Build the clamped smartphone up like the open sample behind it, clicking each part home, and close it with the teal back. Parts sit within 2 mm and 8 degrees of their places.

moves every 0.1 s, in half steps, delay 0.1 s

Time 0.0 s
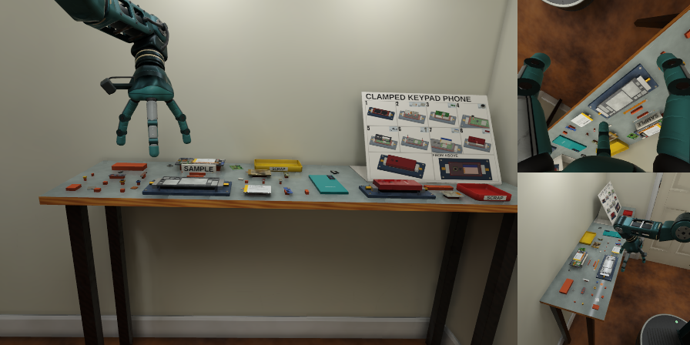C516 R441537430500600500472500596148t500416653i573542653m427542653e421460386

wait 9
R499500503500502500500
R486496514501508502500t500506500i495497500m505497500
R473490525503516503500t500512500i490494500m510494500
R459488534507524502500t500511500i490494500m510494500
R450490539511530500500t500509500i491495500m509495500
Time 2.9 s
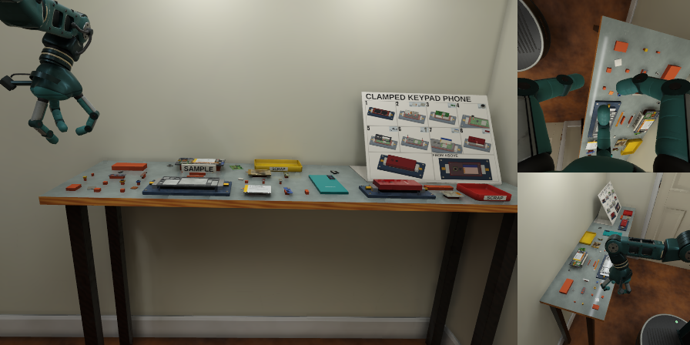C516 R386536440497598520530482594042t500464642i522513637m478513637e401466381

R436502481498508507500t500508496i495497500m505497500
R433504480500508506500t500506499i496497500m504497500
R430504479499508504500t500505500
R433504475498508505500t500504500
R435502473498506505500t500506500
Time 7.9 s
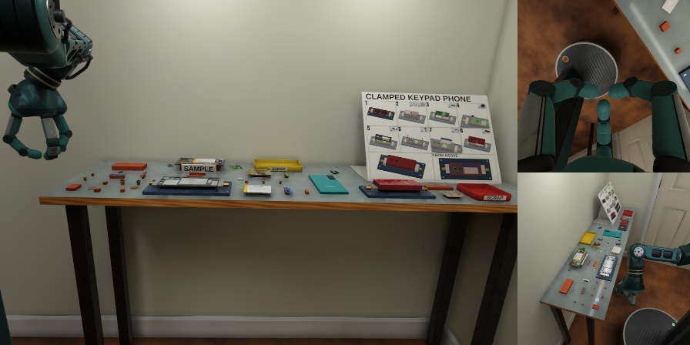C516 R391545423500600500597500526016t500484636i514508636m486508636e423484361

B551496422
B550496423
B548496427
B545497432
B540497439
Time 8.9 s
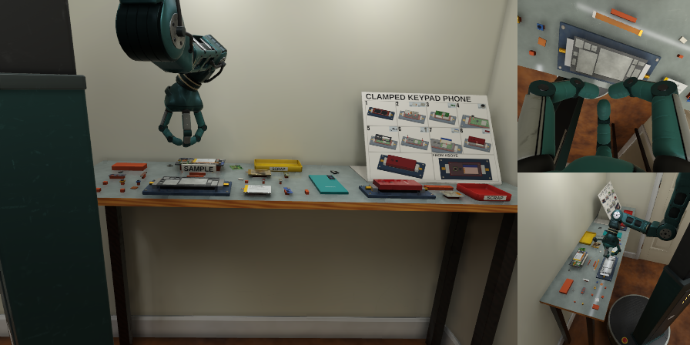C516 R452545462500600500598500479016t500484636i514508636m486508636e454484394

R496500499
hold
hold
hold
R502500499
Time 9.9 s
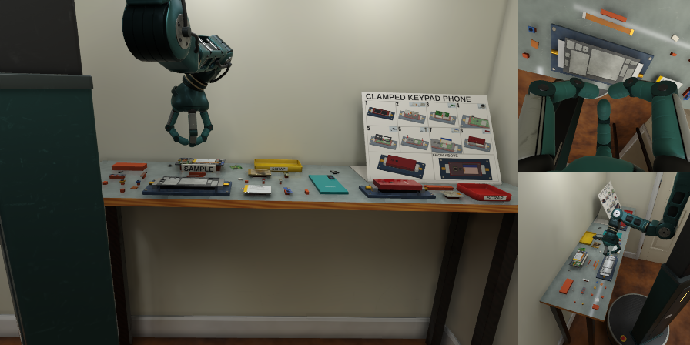C516 R455545463500600500597500478016t500484636i514508636m486508636e456484395

R534512511500520500500
R554518519500532500500
R567524525500542500500
R579528529500550500500
R588532532499556498500
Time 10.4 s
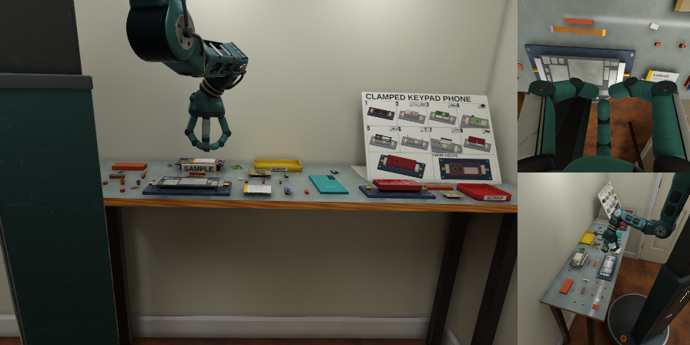C516 R467550468499600500588501452016t500484636i514508636m486508636e457484398

R593534534499558498500
R595534531499558498500
R593532532501558497500
R588532532501556497500
R576528528501548497500
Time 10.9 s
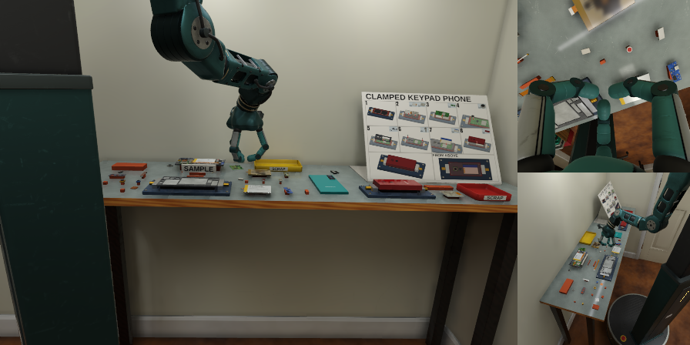C516 R492559476500600500551500414016t500484636i514508636m486508636e464483408

R561522520501538497500
R539522513500524500500
R520522508500512500500
R506514504
hold
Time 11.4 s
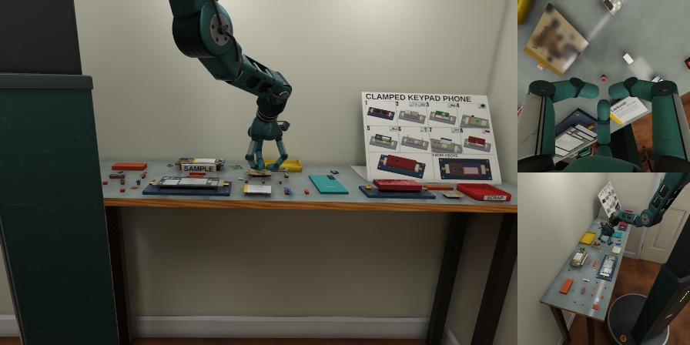C516 R503565480499600499528500404016t500484636i514508636m486508636e471481416

hold
hold
hold
R499516498
R499532498499502498500
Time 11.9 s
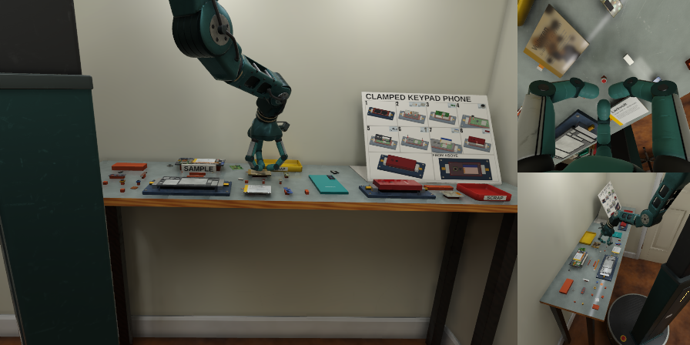C516 R503565480500600500528500404016t500484636i514508636m486508636e471481416

R500534500
R500528500502500499500
R501524502
R500520500
R500512500
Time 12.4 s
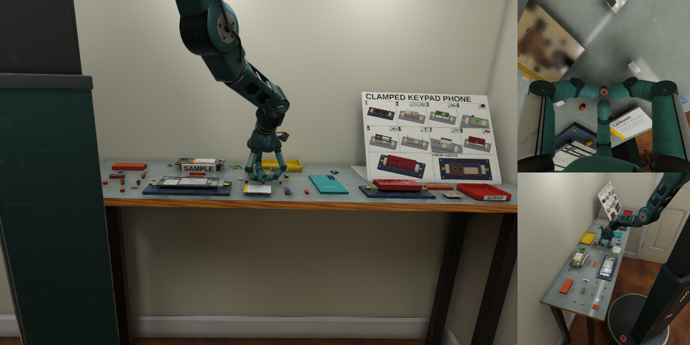C516 R503574480500600500528500404016t500484636i514508636m486508636e474480419

hold
hold
Rt500503500i498499500m502499500
R499500498t500505500i496498500m504498500
Rt500505500
Rt500505500i496497500m504497500
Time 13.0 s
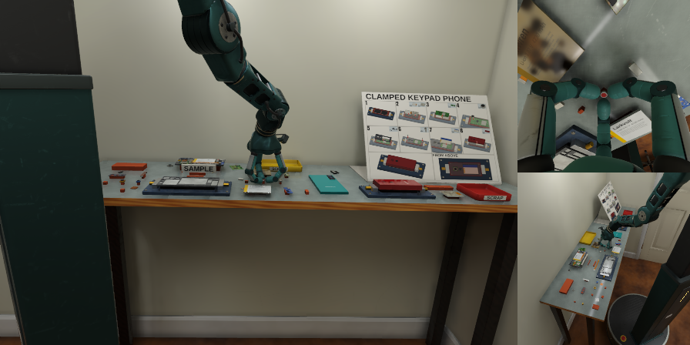C516 R503575480501600500528500404012t500486636i513507637m487507637e475479420

Rt500504500i496497500m504497500
Rt500500499i499499499m501499499
Rt500502498i497498497m503498497
Rt500502497i496498496m504498496
hold
hold
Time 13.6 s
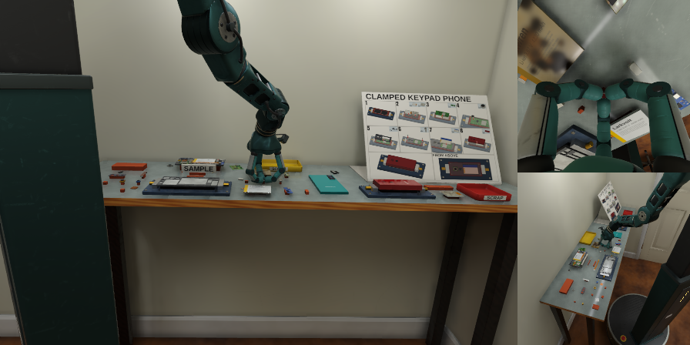C516 R503575480501600500528500404006t500489636i510506636m490506636e475479420

R500484500
R500468500
R495460498
R485462495m502499499
R471474491
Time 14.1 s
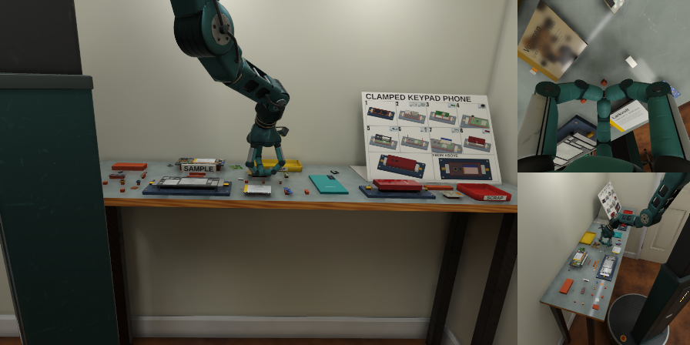C516 R503568480501600500528500404004t500489636i509505636m491505635e472481417

R455486489
R436494483
R419494476
R404492471
R400492471
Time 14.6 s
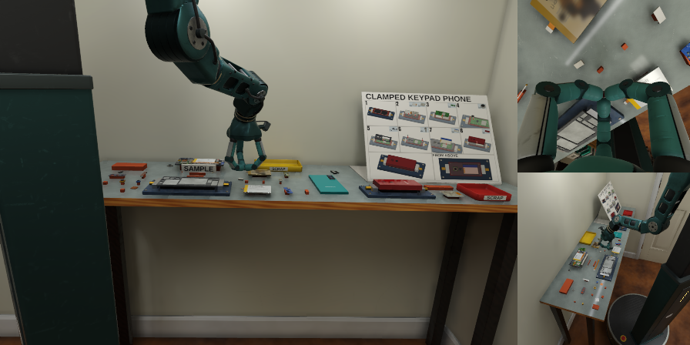C516 R489565476501600500528500404004t500490636i509505636m491505635e462484406

R409494473
R427496480
R453504487i497498498
R474514493i498498498
Ri498497498m501499500
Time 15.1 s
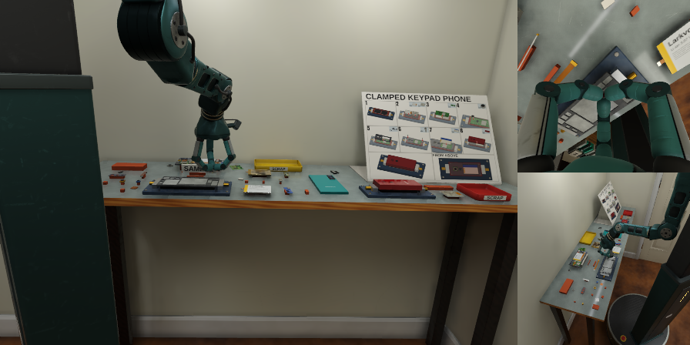C516 R467564470501600500528500404004t500490635i509505636m491505635e456484393

R497504499i498497498m501499500
Ri498497498m501498500
Ri498497498m502498499
R500502500i498497498m502498499
R500512500t500502500i498499499m503498498
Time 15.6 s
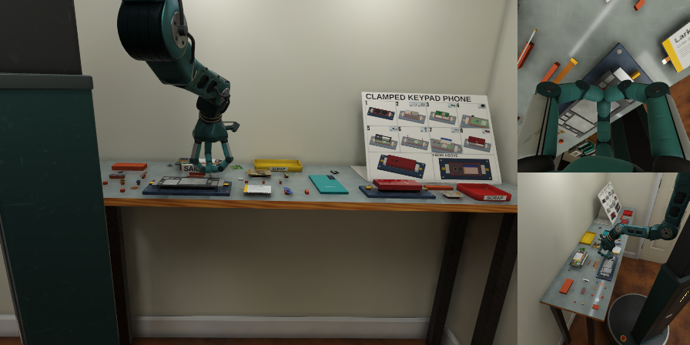C516 R467565470501600500528500404001t500491635i508504635m492505635e456484393

R499520503498500501500t500502500i498499499
R499518503t500503502i498499502m503498501
R499514503t500503501i498499502
R500512500t500504501i497498501m504498501
R500510500t500500499i500500499m501500499
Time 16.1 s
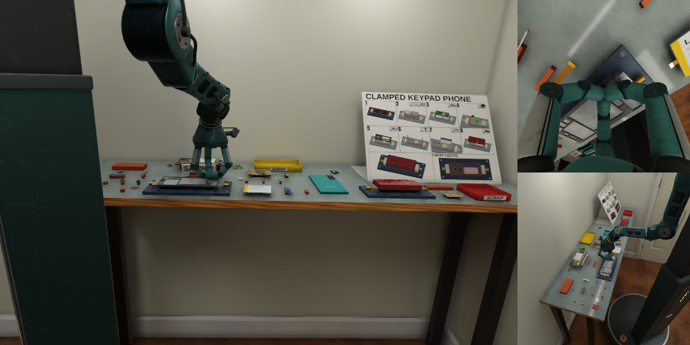C516 R466569470500600499528499404000t500492637i507504636m493504638e456484395

Rt500498499i502501500m499501498
Rt500495498i505503500m496502498
Rt500493499i507504501m494503499
Rt500494500
Ri508504504
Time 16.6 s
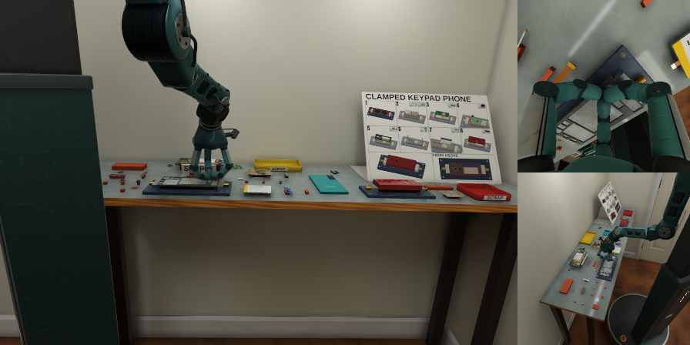C516 R466570470500600500528500404008t500486636i509505633m489506636e456484395

Ri507504504
Ri506504504
R500504500i506503505
hold
hold
R502496499i506503506
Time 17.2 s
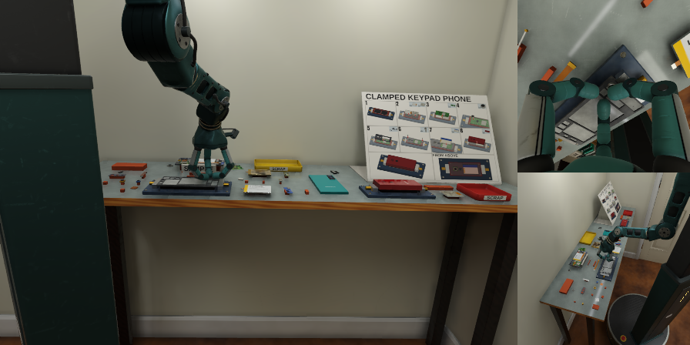C516 R466570470500600500528500404014t500484636i513507634m487508636e456484395

R502488499
R502490499i505503505
R500494500t500497500i503501500m497502500
R493494494t500492500i504502497m492505500
R487494488t500491500m492505500
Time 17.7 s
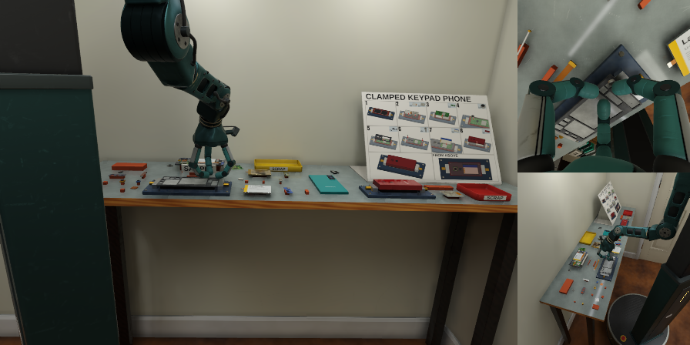C516 R466568470500600499528499404019t500484636i518511640m487508636e456484394

R490496491
R497498497
hold
hold
R505500502500506500500t500504500i497498499m502499500
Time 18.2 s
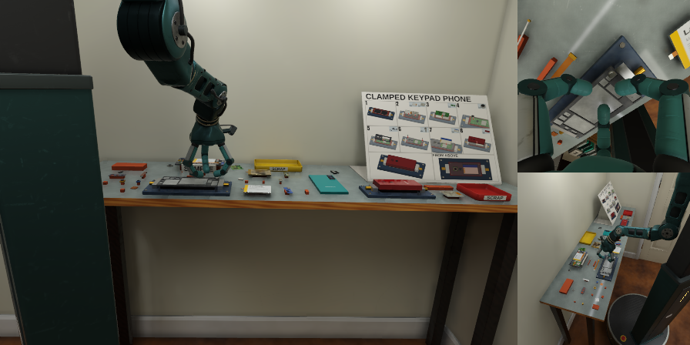C516 R465567468500600500528499404034t500475636i522513637m478512636e456484392

R509498507500512500500t500506500i495497499m504498500
R515496512500518500500i495497500
R517496513502522499500t500504500i496498500m504498500
R517498513502522499500t500498500i499500500m501500500
R517498511500522500500t500504497i493496495m508495495
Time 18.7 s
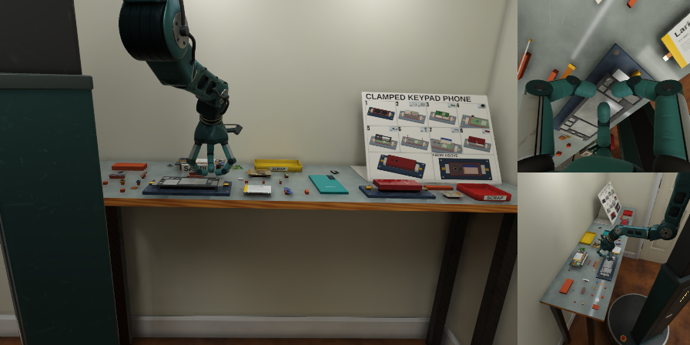C516 R467567470500600500516500401024t500480636i517510637m482510636e456484393

R514500510500518500500t500501500i499499500m502499500
R509504507500512500500t500504498i495497497m505497497
Rt500509495i489493493m511494493
Rt500501500i499499500m501499500
Rt500498503i505503504m496502504
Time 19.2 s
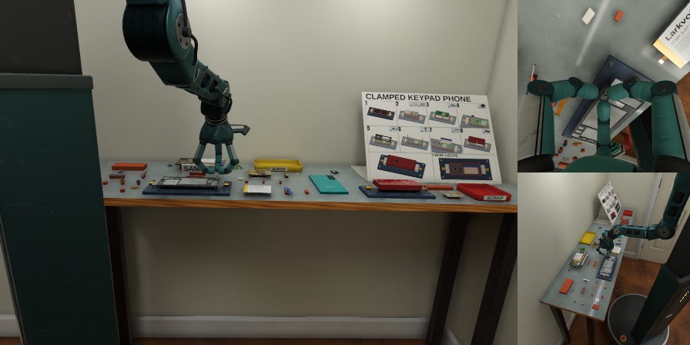C516 R470567473500600500502500400015t500483635i513507634m487508634e456484396

hold
Rt500496502i506504503m494503503
hold
R500502500
hold
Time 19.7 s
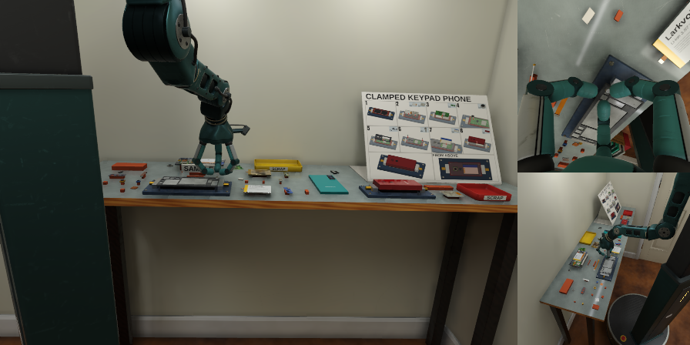C516 R470567472500600500502500400019t500482637i515509637m485509636e456484395

hold
hold
R502506499
R502512499
R500514500
R501512502499502498500
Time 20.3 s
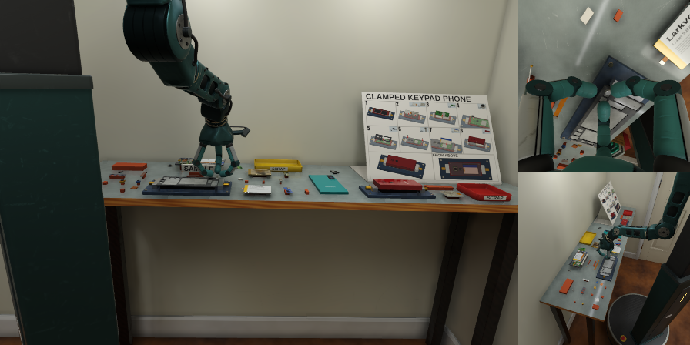C516 R470568472500600500502500400022t500481636i517510637m483510637e457484396

R500508500
hold
R500502500
Rt500504500i497498500m502499501
Rt500506500i495497500m504498501
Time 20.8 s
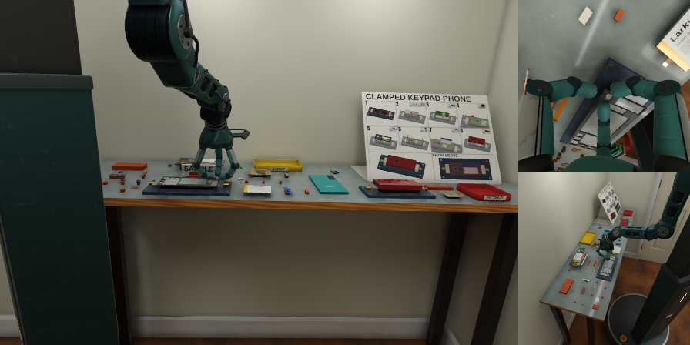C516 R470570472501600499502499400021t500481636i516510637m484509636e457484397

hold
Rt500504500i500500499m501499500
Rt500500499i497498497m501499499
Rt500501498i494497495m504498497
hold
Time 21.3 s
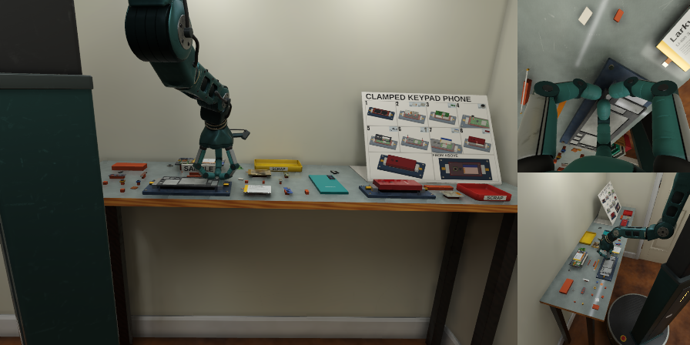C516 R471570472501600499502499400013t500487636i514508637m487507635e457484397

Rt500502498i493496496m504498498
Rt500502499
hold
hold
hold
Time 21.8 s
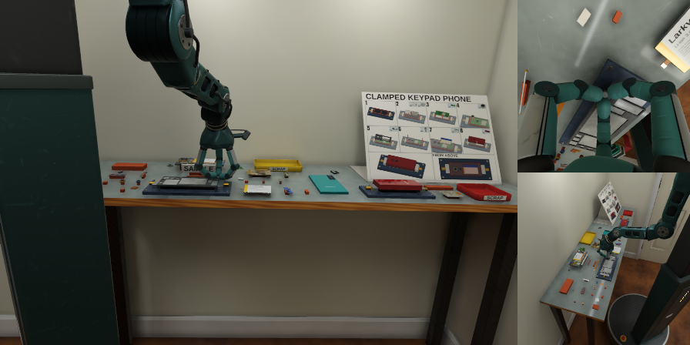C516 R471570472501600499502499400007t500489634i513507636m491505633e457484397

hold
hold
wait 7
Ri495497497
Rt500496501i498499498m497502501
Rt500493502i502501500m493504503
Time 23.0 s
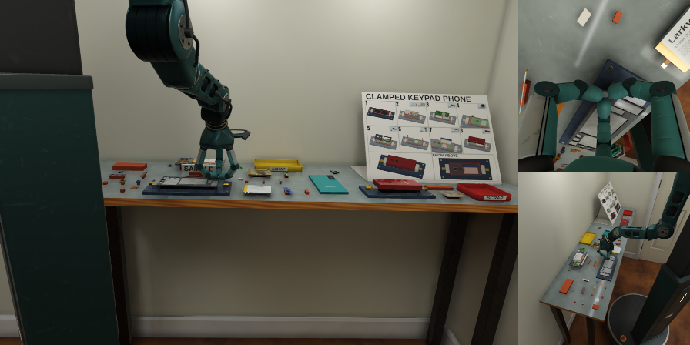C516 R471570472501600499502499400007t500489634i513507636m491505633e457484397

Rt500492502i504502500m492504503
Ri504502500
Rt500497501m496502502
hold
Rm497502501
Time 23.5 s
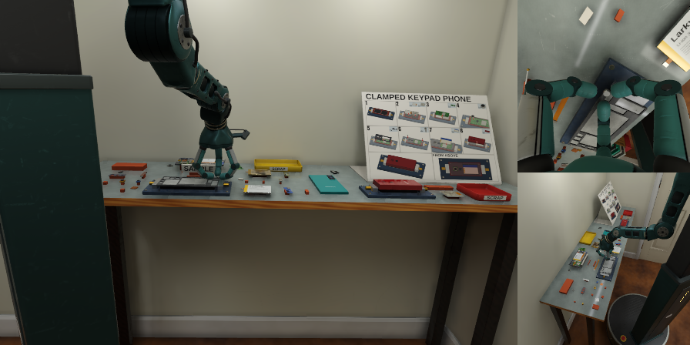C516 R470570473501600500502500400021t500481636i517510636m484509636e457484397

R500498500
R500494500503500501500m497502502
R500490500m499500501
R500486500501500502500m501499500
R500486500
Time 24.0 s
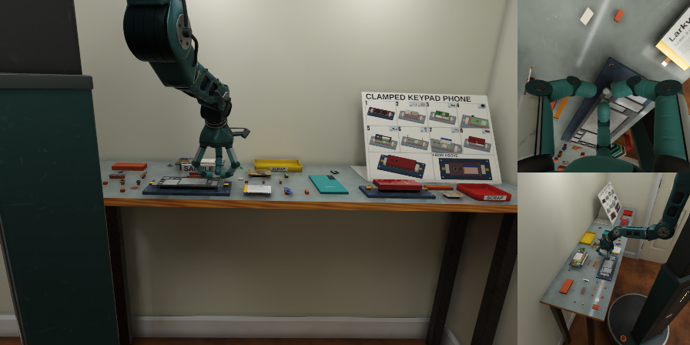C516 R470569473500600501502501400024t500480637i517510636m482511637e456484396

R502490499
R500494500
hold
hold
hold
R501502502496498499500
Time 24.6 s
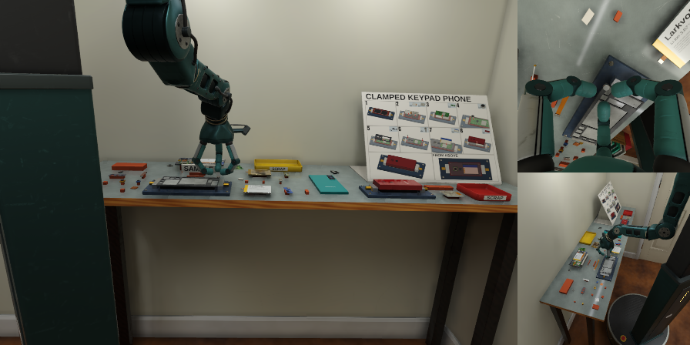C516 R470567473500600500502500400023t500480637i517510636m483510637e456484395

R501504502491496499500
R502504506484494497500
R502504506482494498500
R502504506480494499500
R501504504480494499500
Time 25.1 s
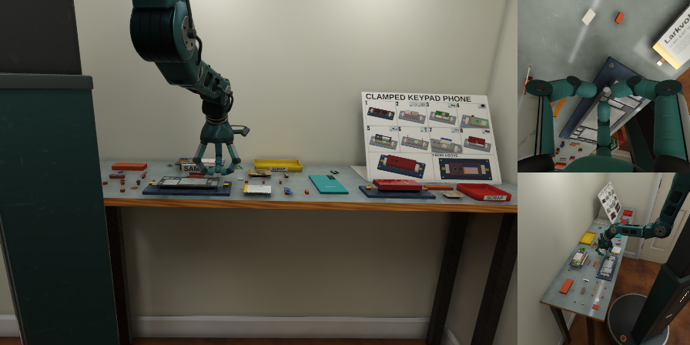C516 R471568473501600491505491401023t500480637i517510636m483510637e458484401

R500504506482494498500
R499504504485494499500
R501504504489496500500
R501506502493498498500
R500508500
